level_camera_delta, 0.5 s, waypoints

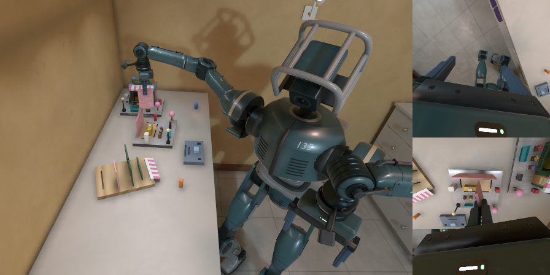R -261 609 1149, 0 100 0, -25 0 97, 4. L 275 514 315, 0 100 0, -73 0 69, 110. Base. Camera 1624, 5 60 80, 100 -7 0

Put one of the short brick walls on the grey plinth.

R511564547501528500496 B500500500
